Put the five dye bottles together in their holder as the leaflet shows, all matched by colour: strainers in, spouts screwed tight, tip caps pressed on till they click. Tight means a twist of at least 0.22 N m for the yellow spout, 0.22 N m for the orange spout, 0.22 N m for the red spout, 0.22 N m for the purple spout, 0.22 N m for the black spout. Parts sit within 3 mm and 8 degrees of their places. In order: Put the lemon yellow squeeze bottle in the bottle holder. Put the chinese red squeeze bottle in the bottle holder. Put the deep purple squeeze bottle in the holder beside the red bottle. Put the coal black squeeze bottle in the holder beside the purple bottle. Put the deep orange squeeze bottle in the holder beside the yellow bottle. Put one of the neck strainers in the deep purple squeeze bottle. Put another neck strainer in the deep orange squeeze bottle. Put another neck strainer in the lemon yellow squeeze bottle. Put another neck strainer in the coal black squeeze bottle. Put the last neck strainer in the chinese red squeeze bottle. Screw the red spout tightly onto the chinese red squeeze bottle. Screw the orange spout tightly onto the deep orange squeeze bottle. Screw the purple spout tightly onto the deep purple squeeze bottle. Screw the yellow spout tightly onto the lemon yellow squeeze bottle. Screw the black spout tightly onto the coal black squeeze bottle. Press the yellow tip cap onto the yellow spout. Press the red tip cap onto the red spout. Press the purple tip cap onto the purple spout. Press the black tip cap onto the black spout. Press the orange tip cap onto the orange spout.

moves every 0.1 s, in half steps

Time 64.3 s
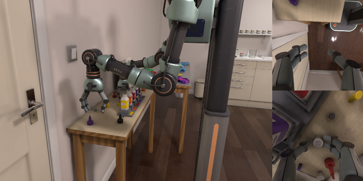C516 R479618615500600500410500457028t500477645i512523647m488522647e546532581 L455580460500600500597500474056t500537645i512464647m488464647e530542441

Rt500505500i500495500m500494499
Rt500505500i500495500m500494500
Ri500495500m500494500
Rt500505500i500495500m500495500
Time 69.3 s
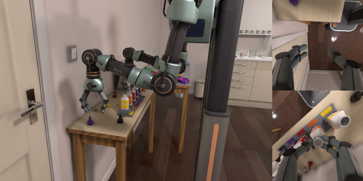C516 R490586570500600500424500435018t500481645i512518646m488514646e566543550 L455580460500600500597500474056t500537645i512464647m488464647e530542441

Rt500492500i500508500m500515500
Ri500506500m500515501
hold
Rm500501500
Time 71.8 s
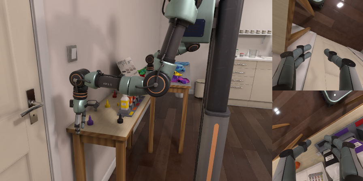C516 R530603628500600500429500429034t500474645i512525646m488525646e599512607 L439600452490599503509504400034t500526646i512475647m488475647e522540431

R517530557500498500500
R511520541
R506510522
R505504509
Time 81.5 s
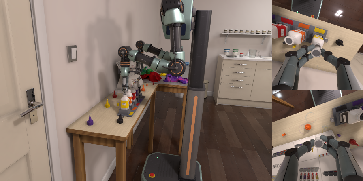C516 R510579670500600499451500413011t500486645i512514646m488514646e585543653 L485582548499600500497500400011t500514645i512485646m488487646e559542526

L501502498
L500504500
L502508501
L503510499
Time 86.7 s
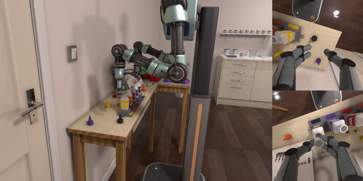C516 R506579633500600500451500413011t500486645i512514646m488514646e580543616 L480578511501600500497500400034t500526645i512475646m488475646e553542489

hold
hold
R504506502
R503512497
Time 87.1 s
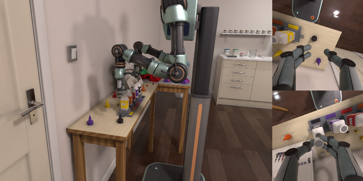C516 R506579633500600499451499413011t500486645i512514646m488514646e581543616 L480577512500600500497500400034t500526645i512475646m488475646e553542489

R504512495
R503510497
R503506499
hold
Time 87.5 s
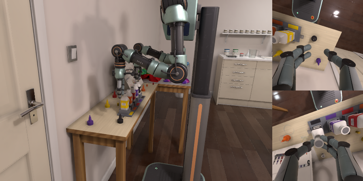C516 R507582633500600500451500413011t500486645i512514646m488514646e582543615 L480577511500600500497500400034t500526645i512475646m488475646e553542489

hold
hold
R503500499
R503502499
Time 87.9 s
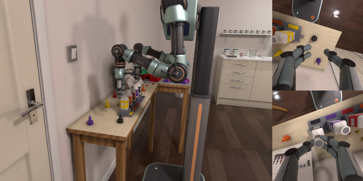C516 R507582633500600500451500413011t500486645i512514646m488514646e582543615 L480577511500600500497500400034t500526645i512475646m488475646e553542489

R502504501502500501500
R502506501
R503508499
R503510499
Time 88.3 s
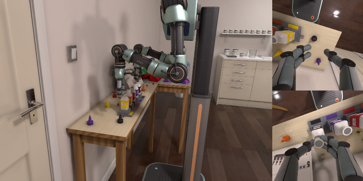C516 R507584633500600500451500413011t500486645i512514646m488514646e582542614 L480577511500600500497500400034t500526645i512475646m488475646e553542489

R502510501
R502510501
R502508501
R503504499
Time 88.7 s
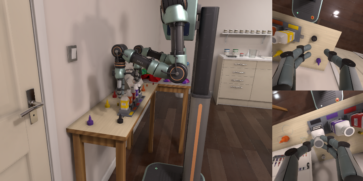C516 R506586633500600500451500413011t500486645i512514646m488513646e582542614 L480577511500600500497500400034t500526645i512475646m488475646e553542489

R503498499i500491497m500495499
hold
hold
hold
hold
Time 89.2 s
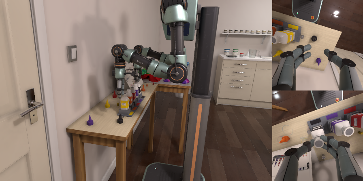C516 R507586633500600500451500413011t500486645i512514646m488514646e582542614 L480577511500600500497500400034t500526645i512475646m488475646e553542489

hold
Rt500505498i500495498m500497499
Rt500501500i500499500m500499500
R502498501t500499500i500501500m500501500
Rt500497500i500503500m500503500
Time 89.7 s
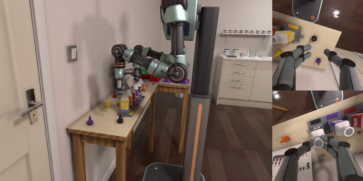C516 R507585633500600500451500413013t500484645i512515646m488514646e582542614 L480577511500600500497500400034t500526645i512475646m488475646e553542489

Rt500497500i500504500m500504500
Rt500493500i500508500m500509500
Rt500492500i500508500m500509500
Rt500493500
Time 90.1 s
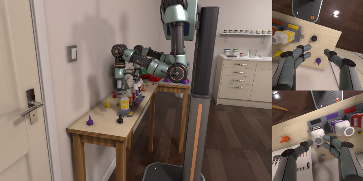C516 R507585633500600500451500413028t500477645i512523646m488523646e582542614 L480577511500600500497500400034t500526645i512475646m488475646e553542489

hold
hold
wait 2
R496490500500502500500
R483482504500510500500
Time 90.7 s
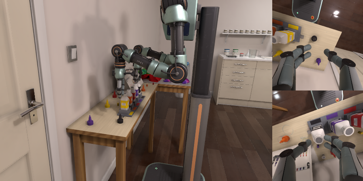C516 R506585633500600500451500413033t500474645i512525646m488525646e582543614 L480577511500600500497500400034t500526645i512475646m488475646e553542489

R454490515499528502500
R424506524500546504500
R409520529500562504500
R409530530499576506500
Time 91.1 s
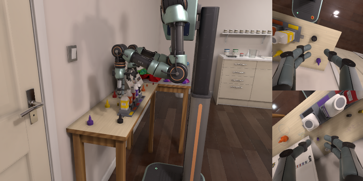C516 R492586637498600501426499433033t500474645i512525646m488525646e569543618 L480577511500600500497500400034t500526645i512475646m488475646e553542489

R413544530499584508500
R422556530498586510500
R429562528498582510500
R434562528496576509500
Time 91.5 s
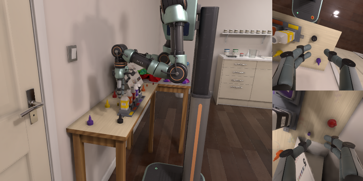C516 R474597644494600502401494488033t500474645i512525646m488525646e554540623 L480577511500600500497500400034t500526645i512475646m488475646e553542489

R442556528497560507500
R455546524498542506500
R471530516500524504500
R483518508500512504500
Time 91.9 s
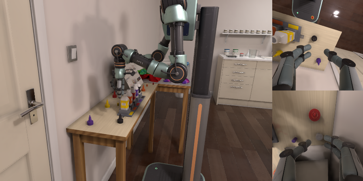C516 R464607649491600502403491521033t500474645i512525646m488525646e544537626 L480578511500600500497500400034t500526645i512475646m488475646e553542489

hold
hold
R502498501500500500500
hold
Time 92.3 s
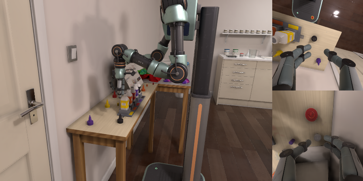C516 R462609649490599502404490524033t500474645i512525646m488525646e543536627 L480577511500600500497500400034t500526645i512475646m488475646e553542489

hold
R501510498
R501520498
R501530498
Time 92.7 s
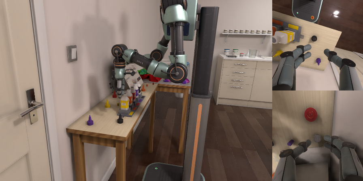C516 R462611649491600502404490524033t500474645i512525646m488525646e542536627 L480577511500600500497500400034t500526645i512475646m488475646e553542489

R500534500501500503500
R502528501
R502516501
hold
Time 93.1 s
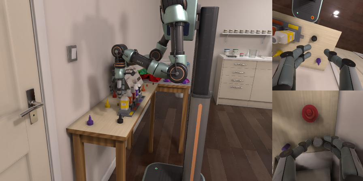C516 R462617649490599503404489524033t500474645i512525646m488525646e541535627 L480577511500600500497500400034t500526645i512475646m488475646e553542489

R503500499
hold
hold
Rt500503500i500497500m500496500
R503500499t500504500i500496500m500495500
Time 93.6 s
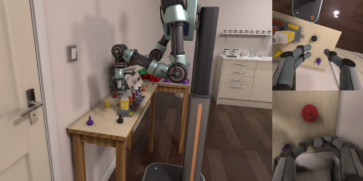C516 R462618649489599503404489524031t500475645i512524646m488524646e541535627 L480577511500600500497500400034t500526645i512475646m488475646e553542489

Rt500504500
Rt500504500i500496500m500495500
Rt500504500i500496500m500495500
Rt500504500i500496500m500495500
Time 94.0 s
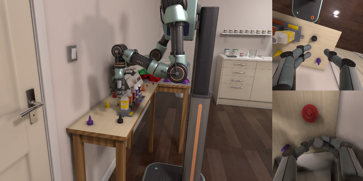C516 R462618649489599503404489524021t500480645i512519646m488518647e541535627 L480577511500600500497500400034t500526645i512475646m488475646e553542489

R502498501t500504500i500496500m500495500
Rt500504500i500496500m500495500
Rt500504500i500496500m500495500
R503494499t500499500i500496500m500499500
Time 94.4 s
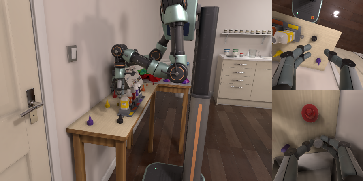C516 R462618649489599503404489524014t500483646i512515646m488514647e541535627 L480577511500600500497500400034t500526645i512475646m488475646e553542489

R503482499i500499500m500500499
R507464494t500504498i500498499m500496498
R520440483t500510497i500497499m500493498
R538422468t500513495i500494497m500491497
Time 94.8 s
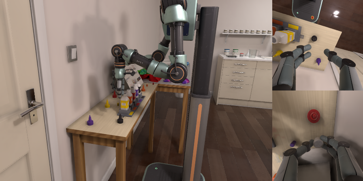C516 R464609647489599503404489524013t500484645i512514646m488513646e545537625 L480578511501600500497500400034t500526645i512475646m488475646e553542489

R552414459t500511496
R561416454i500493498m500491497
R566420452500502500500t500509497i500494498
R572428455
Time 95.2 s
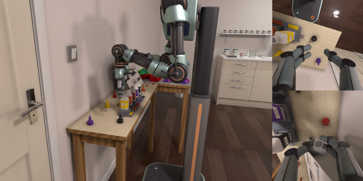C516 R477591637488599503404488525011t500485645i512514646m488513646e559542617 L480577511501600500497500400034t500526645i512475646m488475646e553542489

R579438458
R582446461
R577458468
R569470475
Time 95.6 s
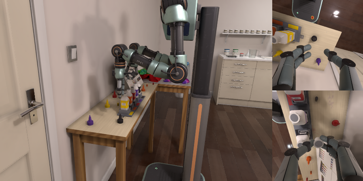C516 R494580630488599503404488525011t500485645i512514646m488513647e573543607 L480577511501600500497500400034t500526645i512475646m488475646e553542489

R550484485
R529492493
R514496497
hold
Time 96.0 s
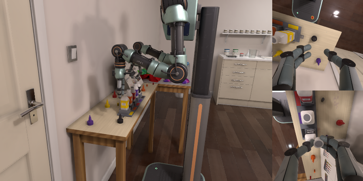C516 R500579628489599503404489525011t500485645i512514646m488513647e579542604 L480577511501600500497500400034t500526645i512475646m488475646e553542489

hold
hold
B500501500
B499508500
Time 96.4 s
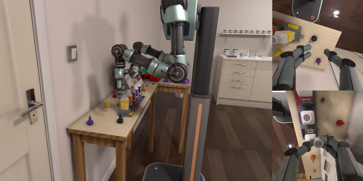C516 R500579628489599503404489525011t500485645i512514646m488513647e579542604 L480577511500600500497500400034t500526645i512475646m488475646e553542489

B496522500
B493537500
B492548501
B491555501
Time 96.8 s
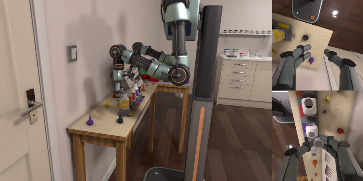C516 R498579611489599503404489525011t500485645i512514646m488513647e578542589 L479577494500600500497500400034t500526645i512475646m488475646e552542474

B490555500
B491548500
B494538500
B496523500
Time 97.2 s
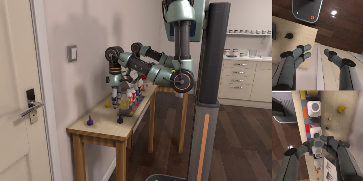C516 R496578590489599503404489525011t500485645i512514646m488513647e576542568 L477578473500600500497500400034t500526645i512475646m488475646e550542453

hold
hold
hold
Rm500490496
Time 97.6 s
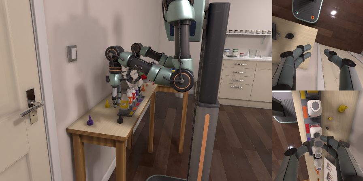C516 R497579592489599503404489525011t500485645i512514646m488513647e576542567 L478577475500600500497500400034t500526645i512475646m488475646e550542452

hold
hold
hold
hold
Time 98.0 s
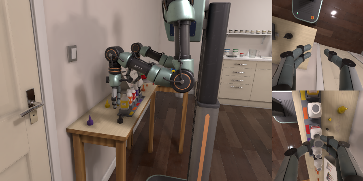C516 R497579590489599503404489525011t500485645i512514646m488513646e576542566 L477578473501600500497500400034t500526645i512475646m488475646e550542451

hold
R503506503
R502512501
R501512498
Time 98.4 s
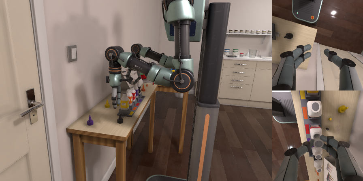C516 R496581591489599503404489525011t500485645i512514646m488513646e576542567 L477577474500600500497500400034t500526645i512475646m488475646e550542451

R501510498
R503506499499500502500
hold
hold
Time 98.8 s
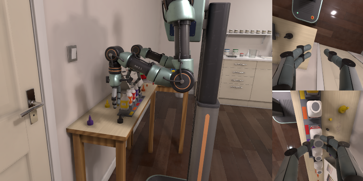C516 R496582591488599503404488525011t500485645i512514646m488513646e577542567 L477577474500600500497500400034t500526645i512475646m488475646e550542451

hold
hold
R500502500499498493500
R496504498495498481500
R494506499495500481500
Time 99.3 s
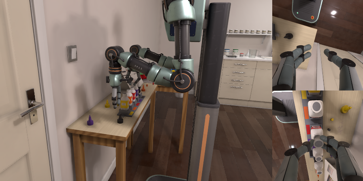C516 R496583591495600501403495524011t500485645i512514646m488513646e573542568 L478577474500600500497500400034t500526645i512475646m488475646e550542451

R497508501498500488500
R502508501
R505508498
R505508498
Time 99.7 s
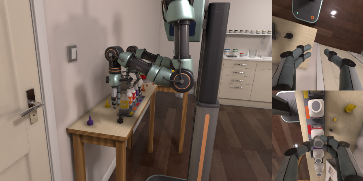C516 R496585591500600500403500524011t500485645i512514646m488513646e571543569 L477577474501600500497500400034t500526645i512475646m488475646e550542451

R503510499
R500508500
R500498500
R502498501
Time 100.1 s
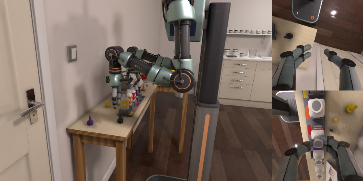C516 R496586590500600500403500524011t500485645i512513646m488513646e571543569 L477578474500600500497500400034t500526645i512475646m488475646e550542451

hold
hold
hold
hold
Rt500509497i500496499m500492497
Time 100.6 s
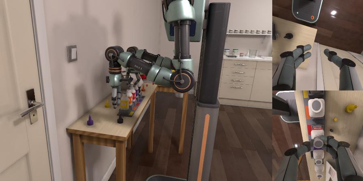C516 R496586591500600500403500524011t500485645i512513646m488513646e571543569 L477577474500600500497500400034t500526645i512475646m488475646e550542451

Rt500504499i500498500m500496499
Rt500499500i500501500m500501500
Rt500498500i500502500m500502500
Rt500497500i500503500m500503500
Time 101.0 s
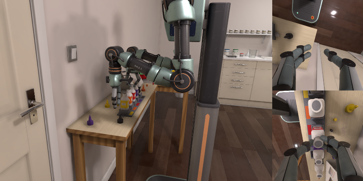C516 R496586591500600500403500524015t500483646i512515646m488514646e571543569 L477577474500600500497500400034t500526645i512475646m488475646e550542451

Rt500496500i500504500m500504500
Rt500491500i500509500m500511500
Rt500493500m500513501
R503498499m500513501
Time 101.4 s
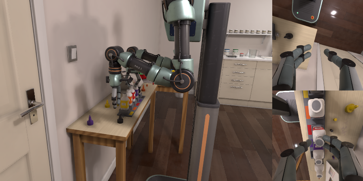C516 R496586591500600500403500524029t500476646i512522646m488521646e571543569 L477577474500600500497500400034t500526645i512475646m488475646e550542451

Rm500510501
Rm500502500
Ri500501501m500497500
hold
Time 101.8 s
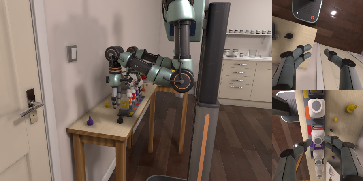C516 R496586591500600500403500524035t500474646i512524646m488528647e571543569 L477577474500600500497500400034t500526645i512475646m488475646e550542451

hold
hold
R498482506500496500500t500498500i500501500m500501500
R492468514500488500500t500494500i500505500m500505500
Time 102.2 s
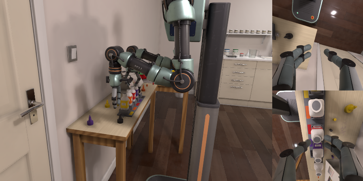C516 R496584591500600500403500523034t500474646i512525647m488525647e570543569 L477577474500600500497500400034t500526645i512475646m488475646e550542451

R472470536499470502500
R451482559499448502500
R436504577500426500500
R430524581499412502500
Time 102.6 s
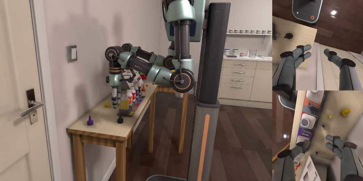C516 R484582604500600500402500479045t500468646i512530647m488530647e561542584 L477577474500600500497500400034t500526645i512475646m488475646e550542451

R431538579501404503500
R433546576503398503500
R438550569503402503500
R440554568503408503500
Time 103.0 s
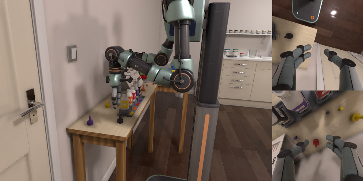C516 R469593621498600500442499419045t500468646i512530647m488530647e548537597 L477577474500600500497500400034t500526645i512475646m488475646e550542451

R449550563503426503500
R460542553503446503500
R473528537503466503500
R486514522501482503500
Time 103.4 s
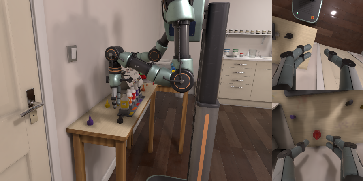C516 R462601631497600500472499404045t500468646i512530647m488530647e537531603 L477577474500600500497500400034t500526645i512475646m488475646e550542451

R494504508
hold
R501498498
hold
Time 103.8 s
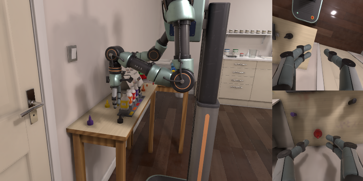C516 R461601632497600500475499403045t500468646i512530647m488530647e536530603 L478577474500600500497500400034t500526645i512475646m488475646e550542451

R503500499
R501510498
R501524498502500501500
R501540498
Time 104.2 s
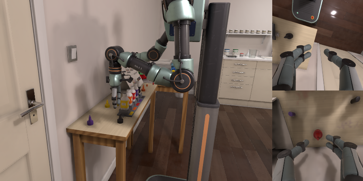C516 R460605632496600501475500403045t500468646i512530647m488530647e535530603 L477577474500600500497500400034t500526645i512475646m488475646e550542451

R501552498
R503552499
R503546499
R503532499
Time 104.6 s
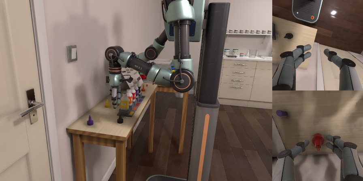C516 R460616632497600501475500403045t500468646i512530647m488530647e531528602 L477577474500600500497500400034t500526645i512475646m488475646e550542451

R501518498
R503508499
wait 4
R502496501
hold
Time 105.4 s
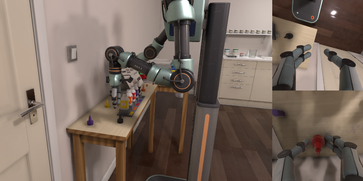C516 R460618632496600501475500403045t500468646i512530647m488530647e529527602 L477577474500600500497500400034t500526645i512475646m488475646e550542451

hold
hold
R501498498t500505500i500494500m500495500
hold
Rt500505500m500495500
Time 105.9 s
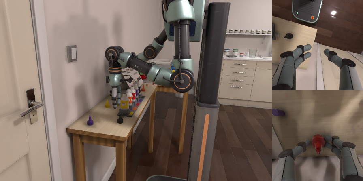C516 R460618632496600501475500403038t500471646i512527647m488527647e529527602 L477577474500600500497500400034t500526645i512475646m488475646e550542451

Rt500505500i500494500m500495500
Rt500505500i500494500m500495500
Rt500505500i500494500m500495500
Rt500501500i500499500m500495500
